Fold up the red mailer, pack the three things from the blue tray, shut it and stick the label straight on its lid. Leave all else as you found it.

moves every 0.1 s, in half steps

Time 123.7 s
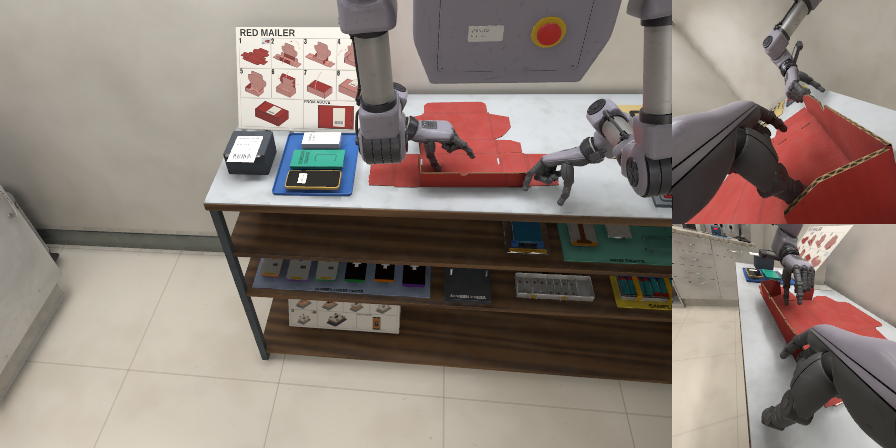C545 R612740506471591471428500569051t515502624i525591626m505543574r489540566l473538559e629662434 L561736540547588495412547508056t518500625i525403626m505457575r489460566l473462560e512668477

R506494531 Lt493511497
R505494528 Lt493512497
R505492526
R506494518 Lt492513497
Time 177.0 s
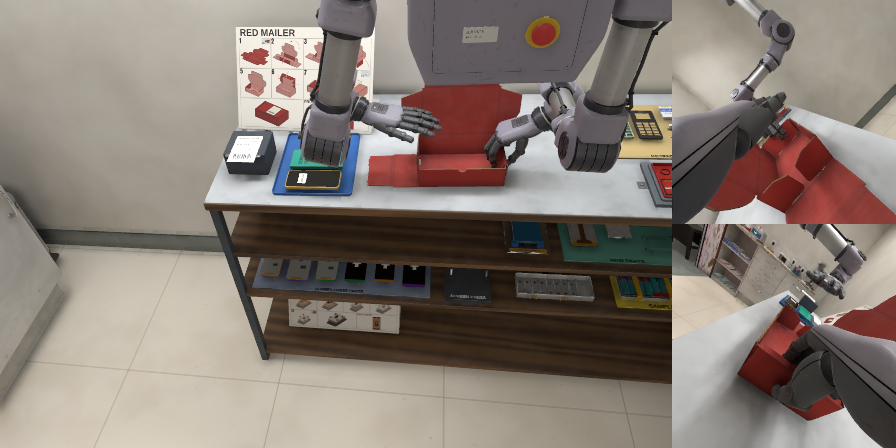C545 R591736533481598503402480509017t514532624i522564625m505564625r488543558l473538554e608668460 L528720538547588493419547534029t557396574i530357597m505347602r480356598l456378585e483666477

R499496502t501504499
Ri500499500m500497499
Rt501505498i500498500
hold
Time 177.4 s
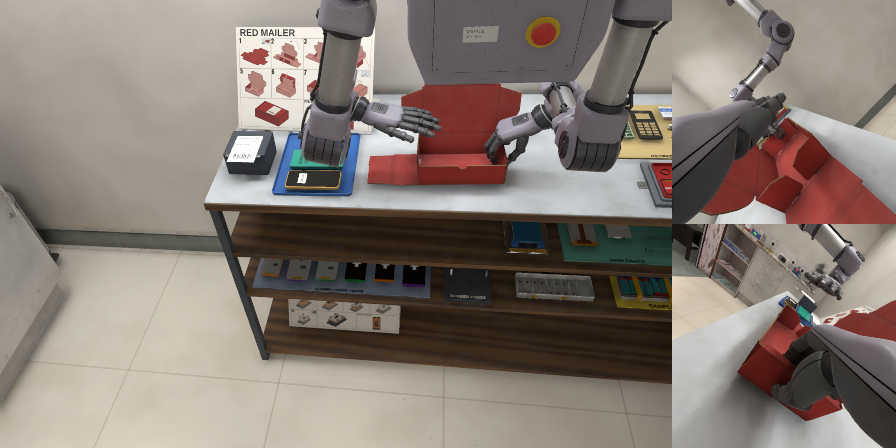C545 R591735534480598502402480509016t515532624i522564625m505563625r488542558l473538554e608668460 L528720538547588493419547534029t556396575i530357597m505347602r480356598l456378585e483666477

Rm500497499
R499500502t500505499
hold
R498502501r500500499
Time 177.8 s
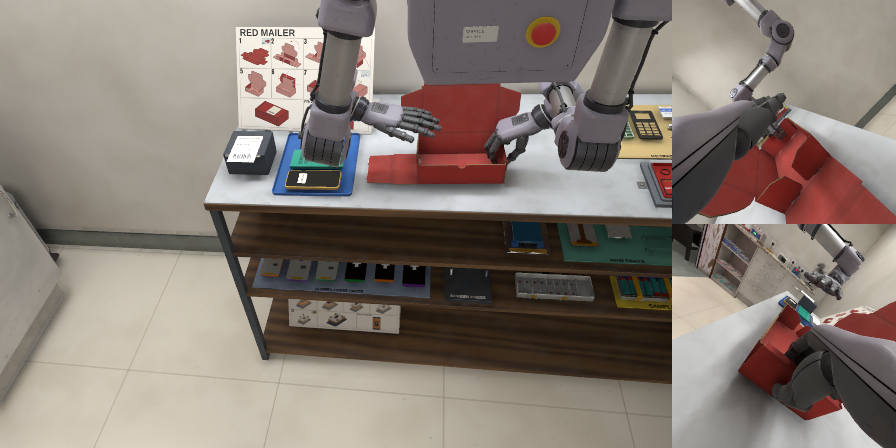C545 R591735534480598502402480509015t515533624i522563625m505562624r488542558l473538554e608668460 L528720538547588493419547534029t556396575i530357597m505347602r480356598l456378585e483666477

hold
hold
Rt500505499
Ri500499499 Lt502501500i500501501m500501501
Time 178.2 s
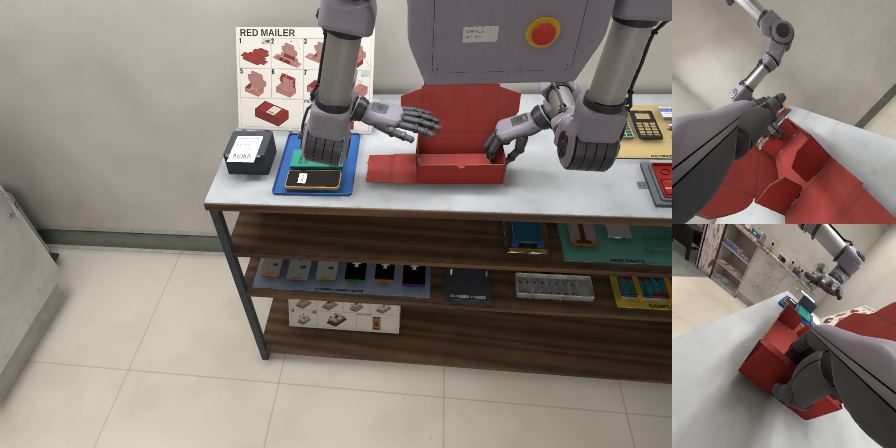C545 R591735534480598502402480509014t515534624i522563625m505562624r488542557l473538554e607668460 L528720538547588493419547534029t556396575i530357597m505347602r480356598l456378585e483666477

Lt517516510i499508509m500518514r501506507l500501501
Lt522544528i498520518m500565523r504540522l504517513
Rr500500501 Lt503573543i497529522m500599493r508586509l513559515
Rm500497499 Lt461589541i497528517m500584457r508593465l516579485
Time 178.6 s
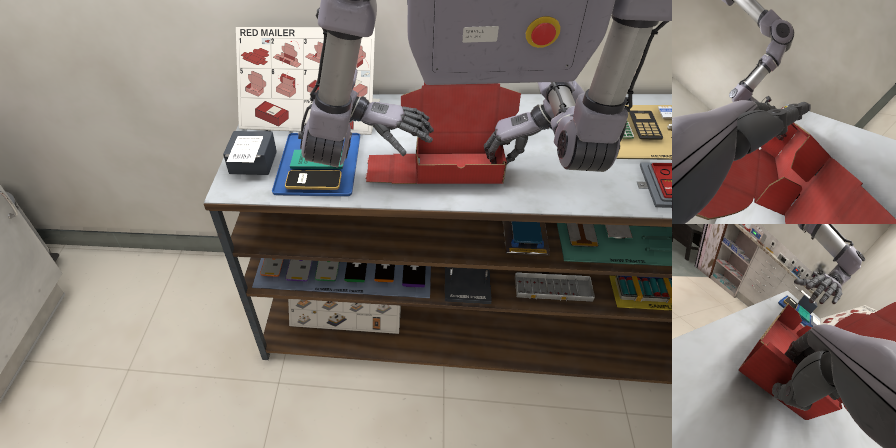C545 R591735534480598502402480509014t514534624i522563624m505562624r488542557l473538554e607668460 L528721538547588493418547534026t576437601i528376615m505415623r485402620l461402601e483666477

Rt501504499 Lt441575522i498519510m500542452r504559447l512561461
Rr500501500 Lm500509474r501517461l505525464
Ri500499500 Lt477520497m500501492
Lt492507498r500500496l500501494
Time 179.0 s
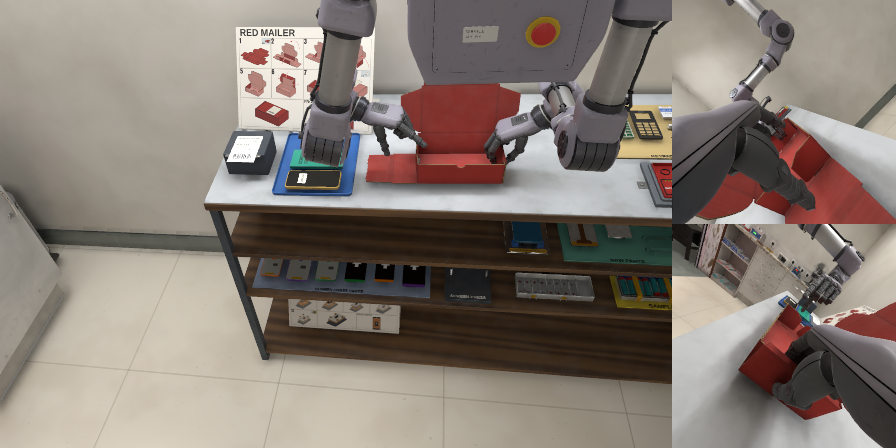C545 R591735534480598503402480509014t515534624i522563624m505562625r488543558l473538554e608668460 L528721538547588493419547534070t519510624i526395624m505456575r489460568l473463564e483666477

Lt496502499l500499496
Lr500500499
hold
Rr500499500
hold
Ri500498500
Rt501507498i500499500r500497508l500500505
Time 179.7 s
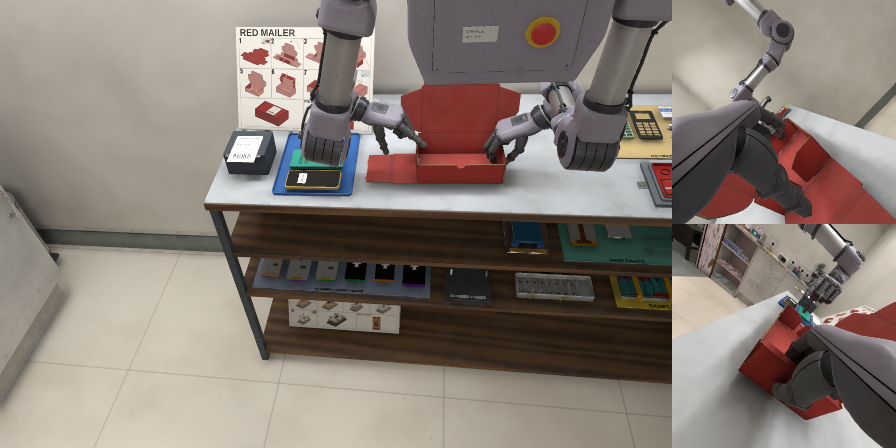C545 R591735534480598502402480509014t515534624i522563624m505562625r488543558l473538554e607668460 L528721538547588493418547534072t515512623i526395625m505456574r489460566l473462560e483666477

R500502500t502516495i500495499m500493498r500498505l500500503
R499504498t503525490i499490497m500488495r500500501l500501500
R499508496i499489496r500500497
R497512495t503522490i499489496m500488494r500501497l500500498
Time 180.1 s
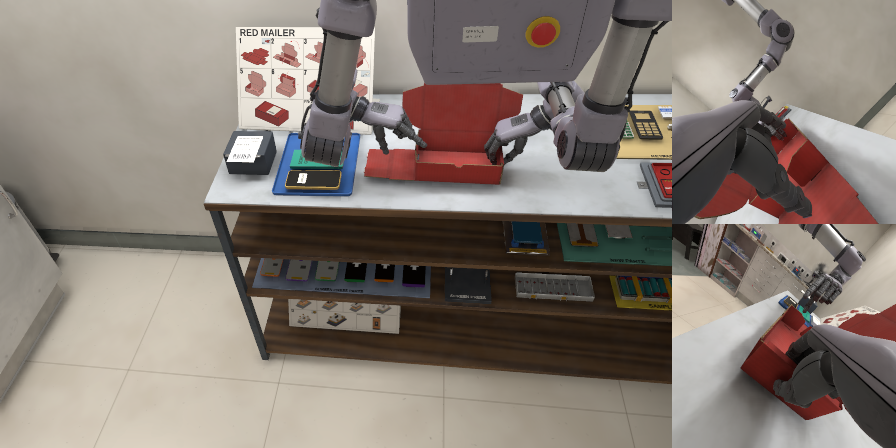C545 R591736534480598503402480509007t515539623i522561624m505560624r488542560l473538556e607668460 L528721538547588493418547534072t515512623i526395625m505456574r489460566l473462560e483666477

R500512494t503522490m500489495r500501498l500500498
R499510496r500501498l500501498
Rt503523490r500500498l500501498
Rl500501498
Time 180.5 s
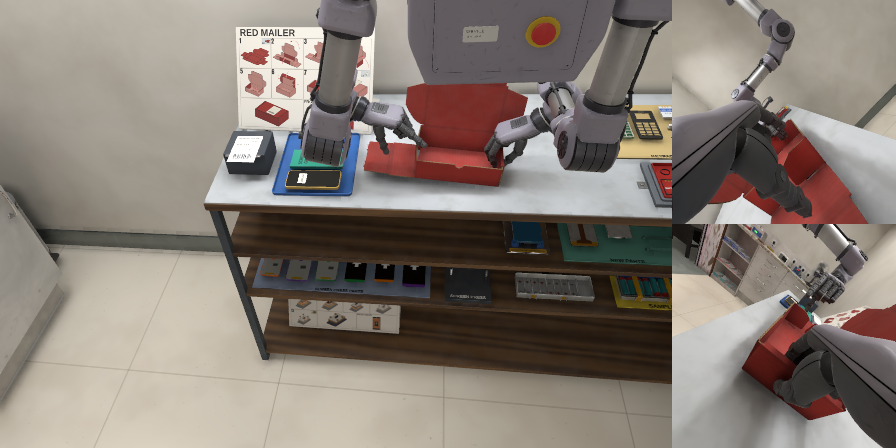C545 R591737533481598504402480509005t515539623i522560624m505558624r488543557l473539553e607668459 L528721538547588493419547534072t515512623i526395625m505456574r489460566l473462560e483666477

hold
hold
Rm500491496l500501499
hold
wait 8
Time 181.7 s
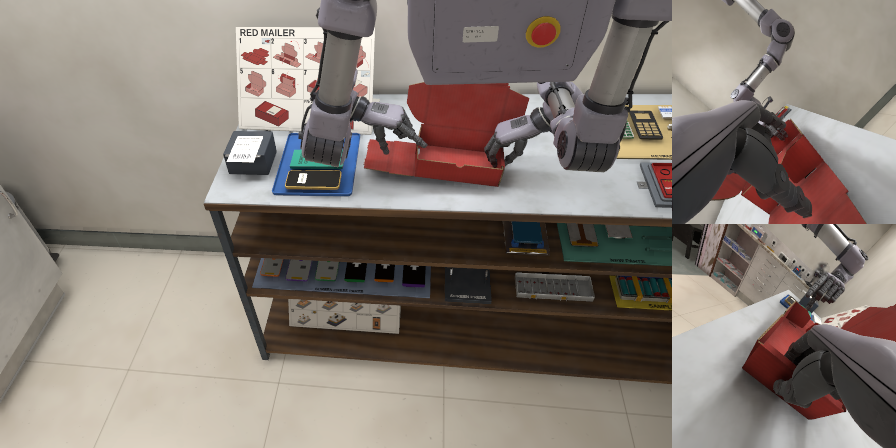C545 R591737533481598503402481509005t515539623i522560624m505558623r488543556l472540551e607668460 L528721538547588493419547534072t515512623i526395625m505456574r489460566l473462560e483666477

R498502499t502521491i499492498m500492497r500500499
R500498500t502517493i500494498m500494498
R499494502t501514495i500495499m500495499
R501492502t501510497i500497499m500496499
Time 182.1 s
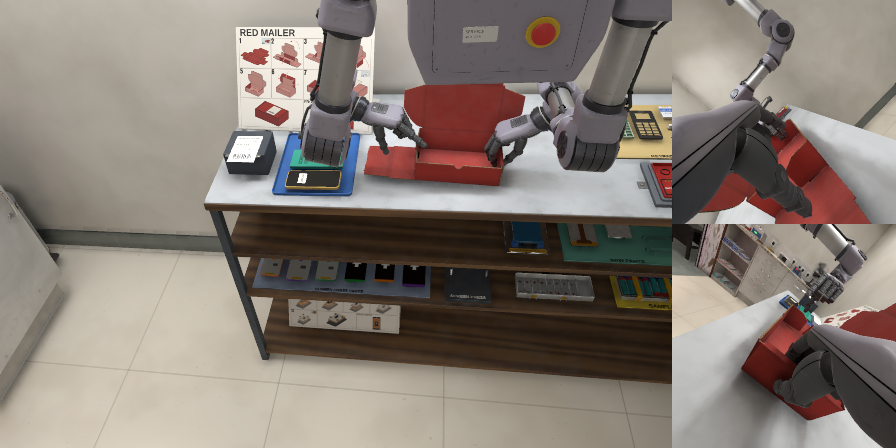C545 R591736533481598503402480509006t515539623i522560624m505559625r488543556l472540551e607668460 L528721538547588493418547534072t515512623i526395625m505456574r489460566l473462560e483666477

R503494503t500503499i500499499m500498499
R503496503t500500499i500499500m500499499
R501496502t500499500i500499500m500499499r500500501
Ri500499500m500499499
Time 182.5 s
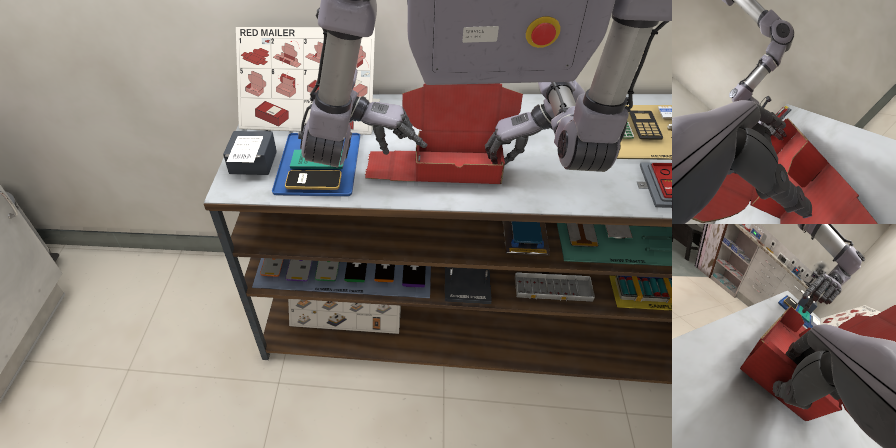C545 R591735534480598502402480509010t515536623i522561625m505560625r488543556l472540551e608668460 L528721538547588493419547534072t515512623i526395625m505456574r489460566l473462560e483666477

Ri500500499m500500499
Rt500500499i500502499m500501499
Rm500501499
Ri500501500
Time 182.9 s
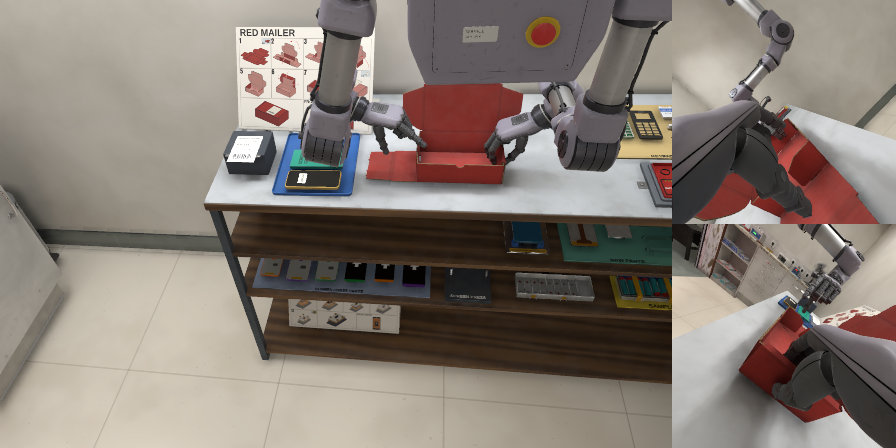C545 R591735534480598502402480509015t515534623i522564624m505563624r488543556l472540551e608668460 L528721538547588493418547534072t515512623i526395625m505456574r489460566l473462560e483666477

hold
Rt500499501i500504501m500502501r500497510l501497508
Rt500503499i500501500m500499500r500497509
Rt501508498i500498500m500497499r500499504l500499504
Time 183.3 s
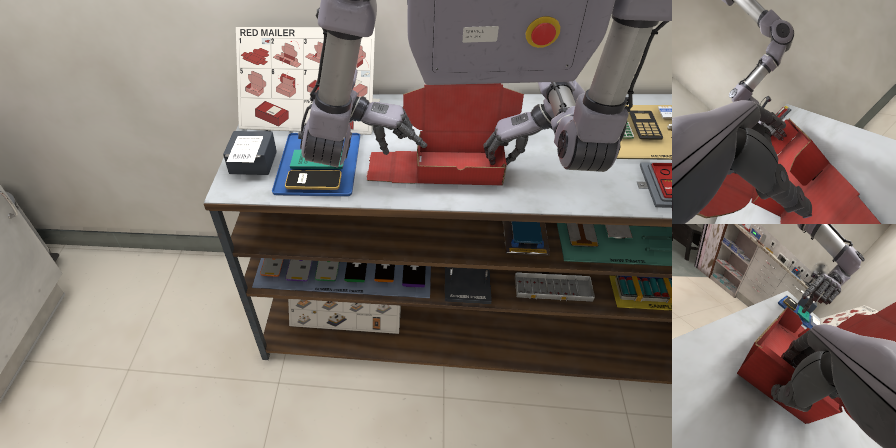C545 R591735534480598502402480509019t515532624i522567625m505565625r489540565l473537558e608668460 L528721538547588493418547534072t515512623i526395625m505456574r489460566l473462560e483666477

Rt501511497i500496499m500494498r500500497l500500498
Rr500500497
Ri500497499r500500497l500500498
Rt501506499r500500497l500500498
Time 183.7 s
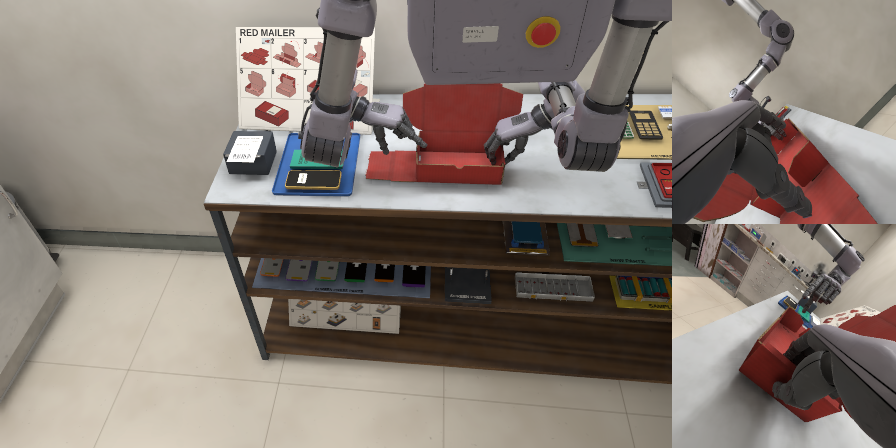C545 R591735534480598502402480509013t515536623i522565624m505563625r489541560l473538555e608668460 L528721538547588493419547534072t515512623i526395625m505456574r489460566l473462560e483666477

Rt501505499l500500498
Rt500504499i500498500r500501497l500501498
Rt500502499i500499500m500497499l500501498
Rt500501500i500500501m500498500 L502500501t500494502i500501501
R499500502500502500500t500501500i500501500m500499500r500501501l500501500 L522492502498496499500t500493501i499505501
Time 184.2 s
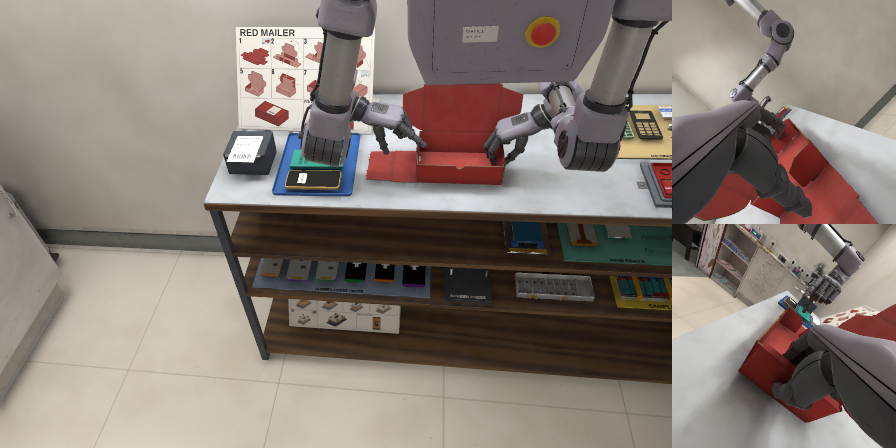C545 R591735534480598502402480509015t515534624i522565625m505563625r488541557l473539552e608668460 L528721538547588493418547534070t515511623i526395625m505456574r489460566l473462560e483666477

R499500502500506500500t501500500r500500503l500500502 L547484502494492498500t500494501
R500498500500506500500t500501500r500499503l500500503 L562480502492490498500i500504500
R501500498500506500500t500500499r500499503l500499503 L562480502494490498500i500499499
R500500500500506500500i500501500m500499499r500499503 L561478504494490498500
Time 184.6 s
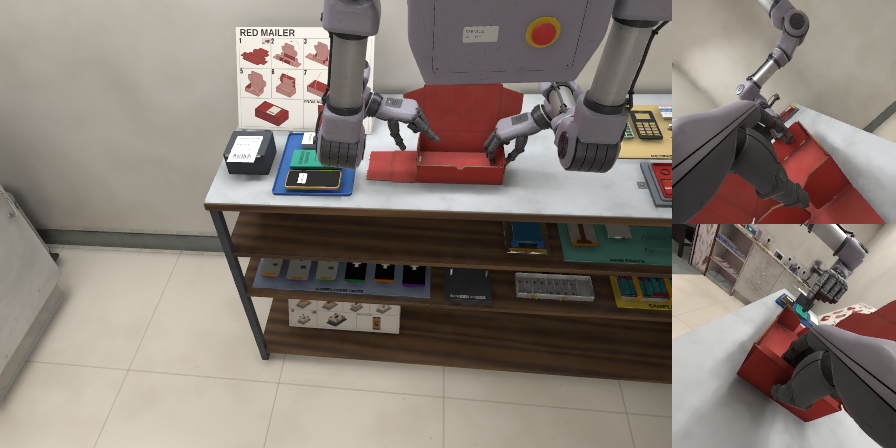C545 R591735534480598503403480513019t515532624i522566625m505564625r489541560l473539555e607668459 L539717539549587493417549527059t515505624i525405628m505456574r489460566l473462560e492668475

R500500500500506500500t500501500l500499502 L562478502494490498500i500496498
Rt501506499i500499500m500497499r500500502 L564478502494490498500
Rt501511497i500496499m500494498r500500499l500500499 L562480502494490498500
Rt502517495i499493499m500491497r500501497 L555486502494490498500t500493501i500498499l500500499
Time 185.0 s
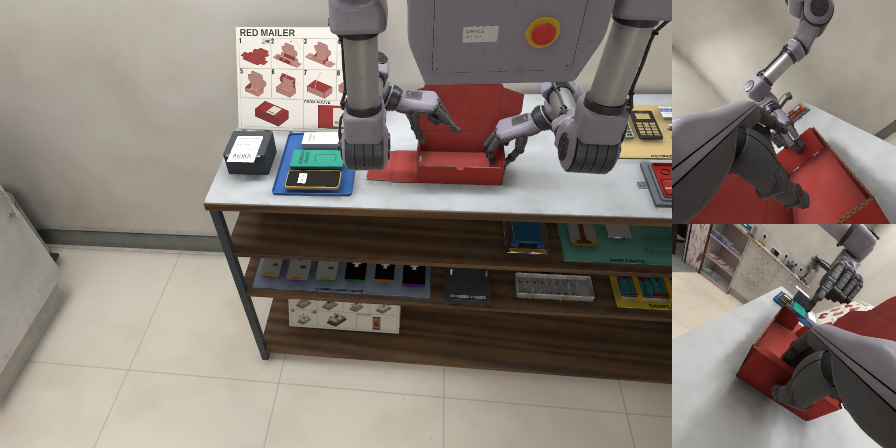C545 R591735534481598504403480515017t515533624i522565625m505564625r489541563l473538557e607668458 L553712539550586492416551519059t515505624i525406628m505456574r489460566l473462560e504668473

Rt502514496l500500498 L549498503494492498500t500499500i501492498l500501500
Rt501509497i500497499m500493497r500501497l500500498 L534526503496494499500t500501500i501495498
Rt501504499i500499500m500496499r500501497l500501498 L522558504
Rt501502500i500501500m500497499l500501498 L508580500i500501499l500499500
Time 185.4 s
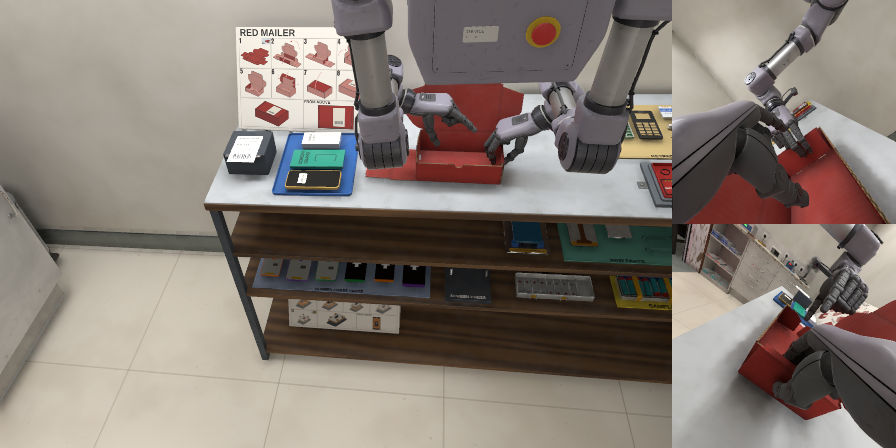C545 R591735534481598504403480515013t515536623i522564625m505563625r488542558l473538554e607668458 L561717540551586492416552514060t515504624i525402626m505456574r489460566l473463560e512668473

Rt501501500m500498499 L502590499t500490502i499508502m500500499r500500499l500499499
Rt500501500i500501500r500500501 L498580499t500501500i500501500m500501500r500499500l500499500
Rt500501500m500498499r500499502l500500501 L498566499t500502499r500500501
Rt500500499i500501500m500498499r500499503l500500502 L499546502t500505499m500500501r500500501
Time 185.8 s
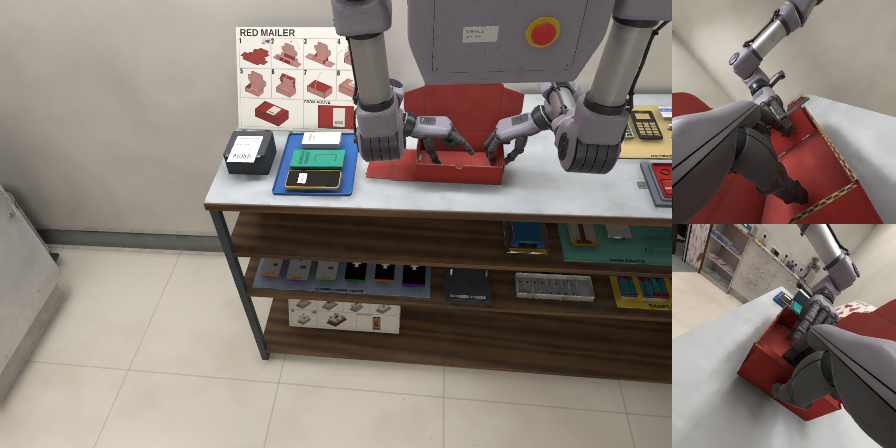C545 R591735534481598504403480515017t515533624i522566625m505564625r488542558l473539553e607668458 L561734540551585492416552514057t515503625i525404626m505457574r489460566l473462559e511668480

Rt500500499r500499503l500499503 L499528502
Rt500501500m500499500r500499503 L501520496
Rt500505499i500499500m500498500l500500502 Lt496508499
Rt501510498i500497500m500496499 Lt496510498
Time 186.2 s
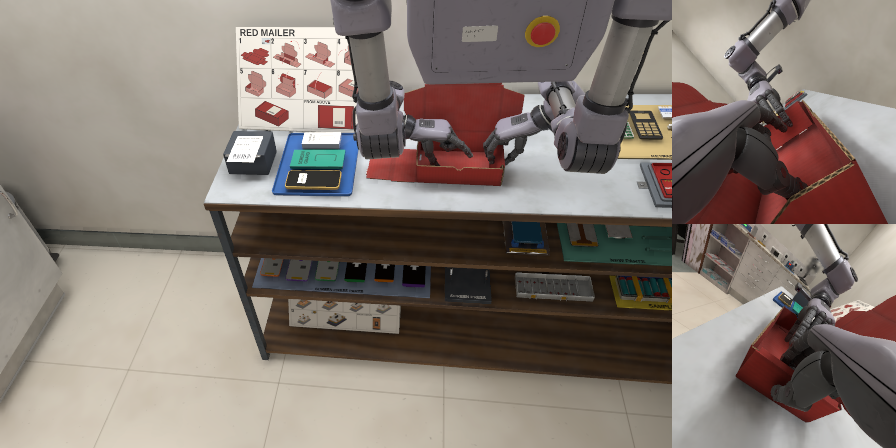C545 R590735534480598504403480515019t515531624i522566625m505564625r489540562l473538556e607668458 L560736541549587493414550514053t518498626i525403626m505457575r489460566l473462560e511668481

Rt501512497i500496499m500494498r500501498l500501498 Lt495511497
Rt501508497i500498499m500496498 Lt495513496
Rt500505499m500497499r500500497 Lt494514496
Rt500503499i500501500m500498499r500501498l500500498 Lt494515497
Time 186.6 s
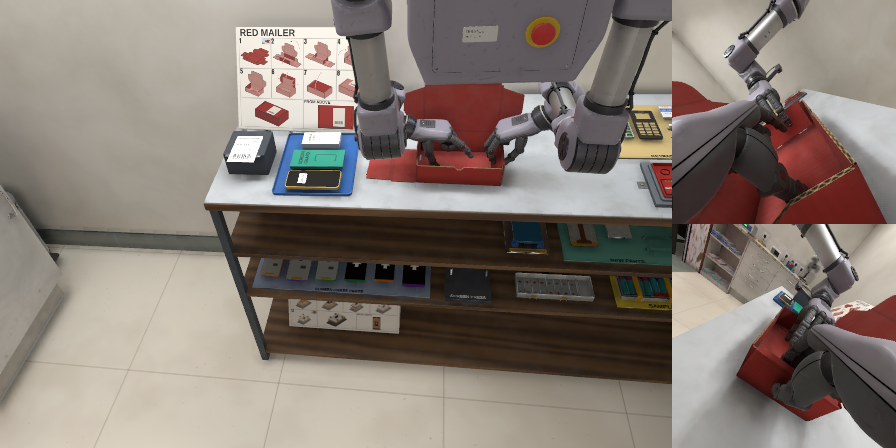C545 R591735534481598504403480515015t515533624i522564624m505563625r488541560l473539554e607668458 L560736541548587493414549513054t517499625i525403626m505457575r489460566l473462560e512668481

Rt500503500i500501501r500500499l500500499 Lt494515497
Rt500502500i500501501m500499500r500500501l500500501 Lt494516496
Rr500499502 Lt493517495
Rt500502499i500501500r500499503l500499502 Lt493518495
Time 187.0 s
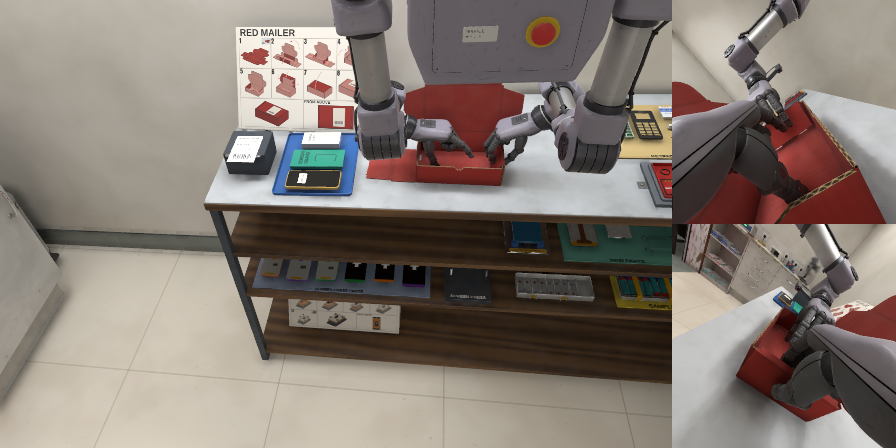C545 R591735534481598504403480515017t515532625i522565625m505564625r488541560l473539554e607668458 L560736540548587492414549513055t517500625i525403626m505457575r489460566l473462560e512668480

Rt500501499l500499502 Lt493519495
Rr500500502l500499502 Lt493520494
R502500501500502500500m500499499r500500502l500500502 L501518496500502494500t492520493
Rt501505499i500499500m500497499 Lt492521493
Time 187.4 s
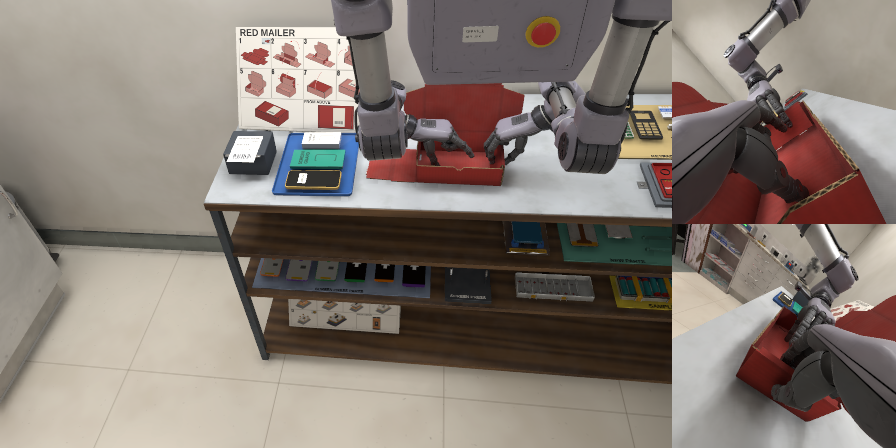C545 R591735534480598504403480516018t515532624i522566625m505564625r489541563l473538557e607668458 L561736540548587492414549513056t516501625i525403626m505457575r489460566l473462560e512668480

R502500501500502500500t501512497i500495499m500493498r500500499l500501500 Lt492522493
Rt502518494i499492498m500489496r500500497l500500498 Lt492522492
Rt502520493i499491497m500488495 Lt492523492
Rr500500497l500500498 Lt492523492
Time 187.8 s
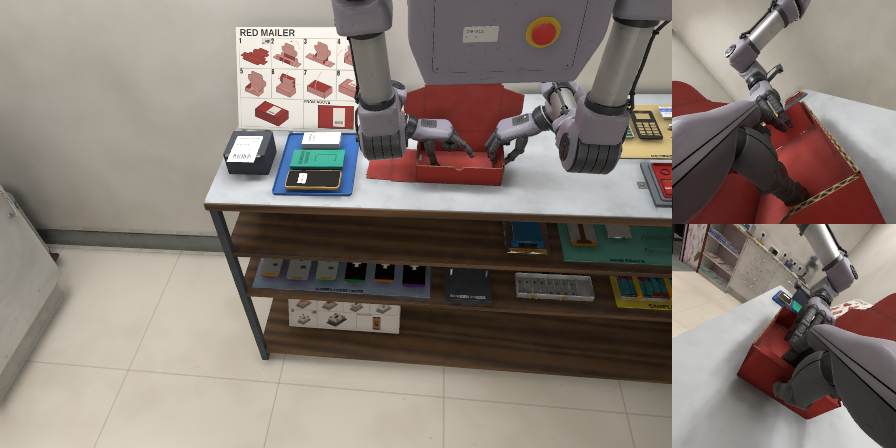C545 R591735534481598504403480516011t515536623i522562624m505562625r489540561l473538556e608668458 L561736540548587492414549513057t516502625i525403626m505457575r489460566l473462560e512668480

R496502499r500501497l500500498 Lt492522492
R494504498l500501498
R495508497r500501498l500501498 Lt492520492
R493514494r500501498l500501498 Lt492519493
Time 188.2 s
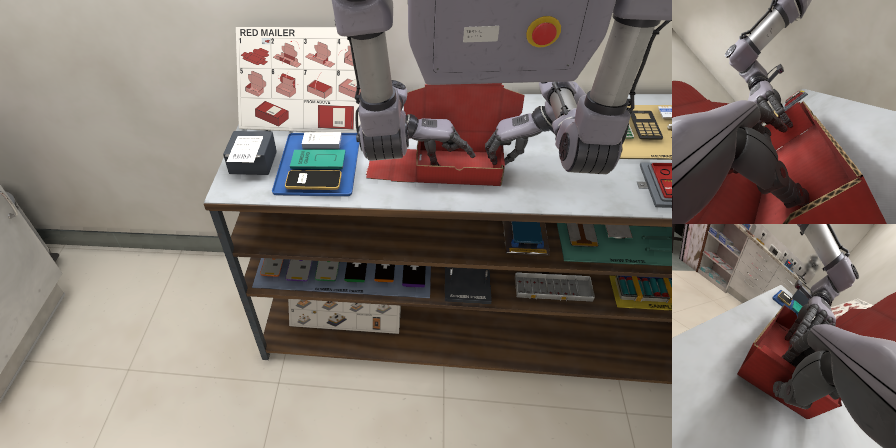C545 R591735534481598504403480516009t515537623i522561624m505561624r488542558l473539553e607668458 L561736540548587492414549512059t516503624i525403626m505457575r489460566l473462560e512668480

R492516492 Lt492517494
R490518491 Lt492515495
R490518491m500492497r500501499l500501499 Lt492513495
Lt492513495
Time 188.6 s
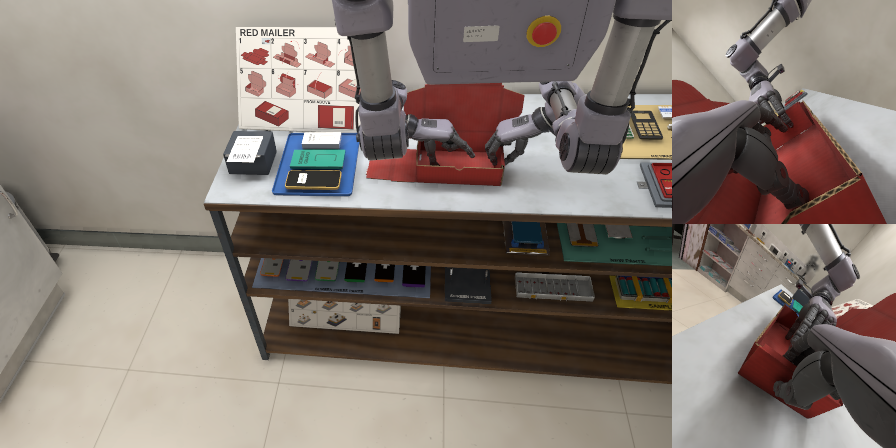C545 R591736534481598505403480516009t514537623i522561624m505561624r488543556l472540552e607668457 L561736540548587492414549512058t516503624i525403626m505457575r489460566l473462560e512668480

Lt492512496
hold
hold
hold
hold
Lt491512496
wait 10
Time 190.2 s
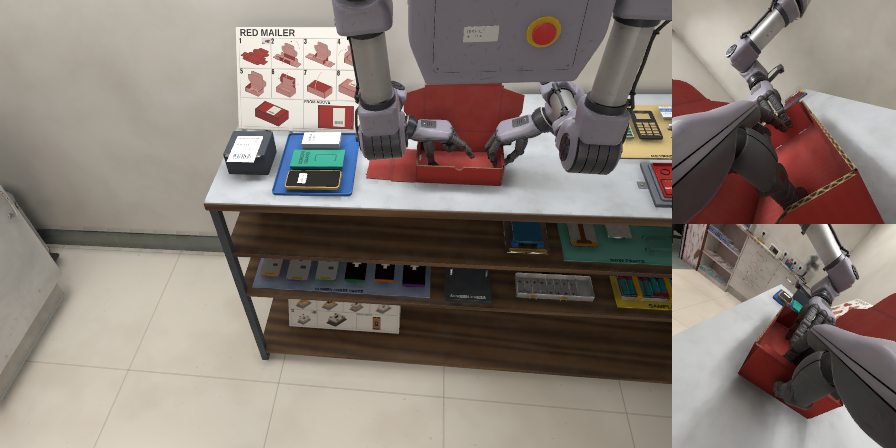C545 R591736534481598505403480516009t514537623i522561624m505561624r488543555l472540551e607668457 L561736540548587492414549513057t515502622i525403626m505457575r489460566l473462560e512668480

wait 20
R493506496t501509498i500497500m500496499
R494498498496500499500t499500500i500499500m500499500
R493498502496500491500t500500499i500501500m500501500
R491498502496500484500t500502499i500499499m500499499 L501514498
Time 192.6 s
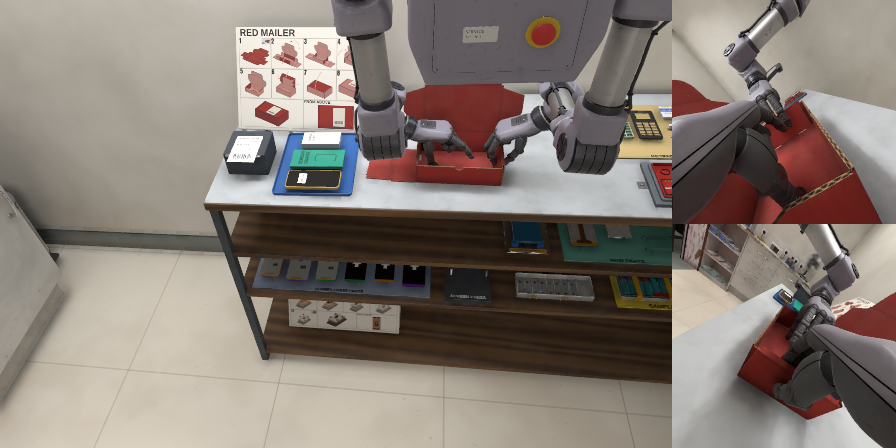C545 R591735534484599503403483517013t514534624i522562624m505562624r488543555l472540551e605668458 L561736540549587492414549513057t515501622i525403626m505457575r489460566l473462560e512668480

R489498501497500487500i500499499 Lt493513497
R491500502t500504499i500499500m500499500
R494500500t501502499i500503500m500503500
Rt501503498i500504500
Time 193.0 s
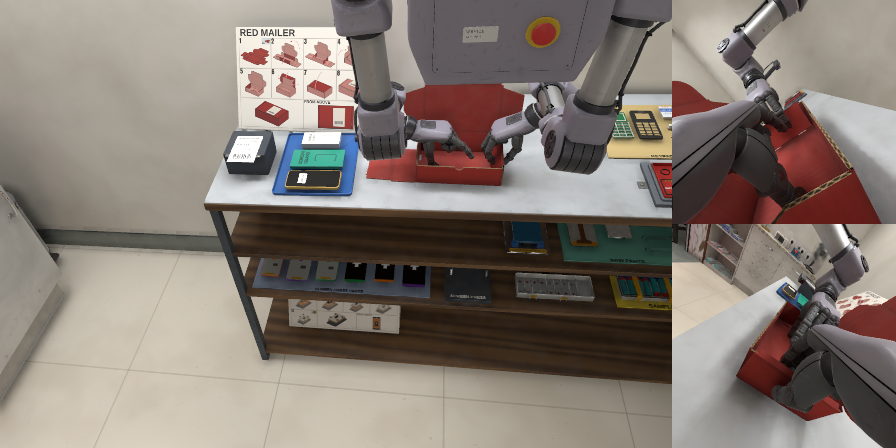C545 R590735534490599502402489517017t514530624i522562624m505562624r488543555l472540551e601667458 L561736540549587492414549513057t514501622i525403626m505457575r489460566l473462560e512668480

Rt500504498m500503500 Lt494513498
Rt501507498i500502501m500499500r501497510l501497508
Rt503522493i499493499m500491497r500497508l501497506 Lt494513497
Rt505535486i499485496m500484494r500499504l500499503
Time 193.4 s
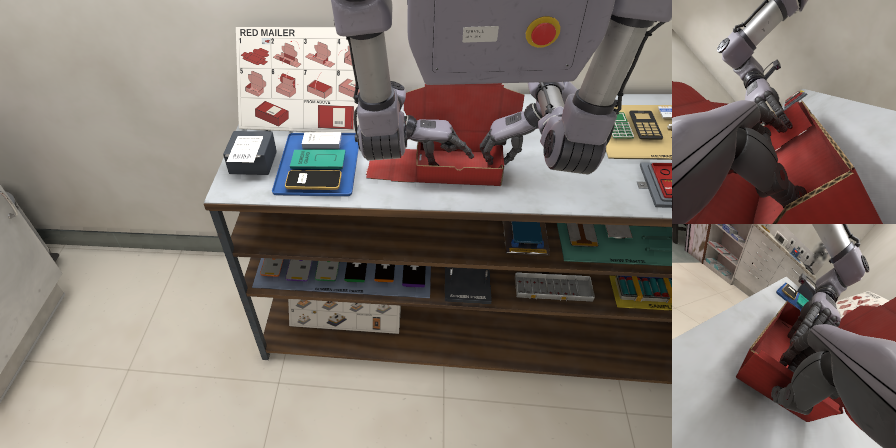C545 R589735534489599502402489517019t514531623i522565624m505564624r489540563l473538557e601667458 L561736540549587492414549513056t515501623i525403626m505457575r489460566l473462560e512668480

Rt506539481i499483494m500482492r500500497l500500498 Lt494514497
hold
R496498501500500506500t506536482i499487495m500485493r500500497l500500498 Lt495513497
R498498501503500513500r500501497l500501498
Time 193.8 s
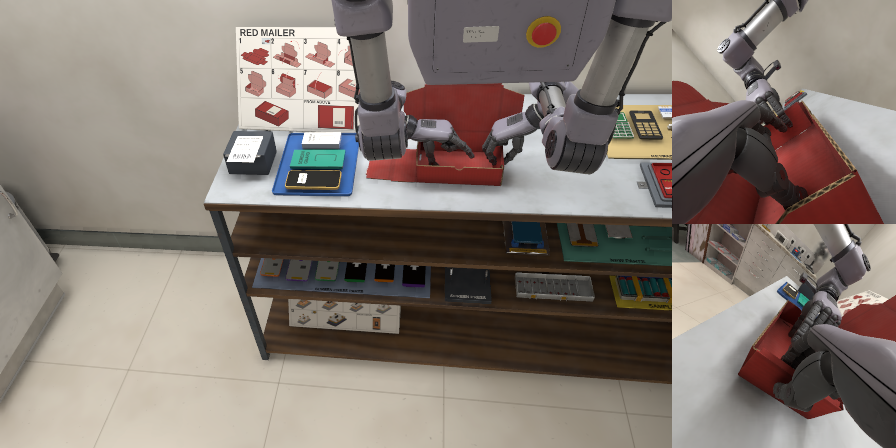C545 R590735534489599502402489517010t514535623i522560623m505560623r489540559l473538555e602667458 L561736540548587492414549513057t515502623i525403626m505457575r489460566l473462560e512668480

R498496499502500515500l500501498
R498496499502500515500m500485492r500501498l500501498
R499496502502500515500
R500496500503500513500
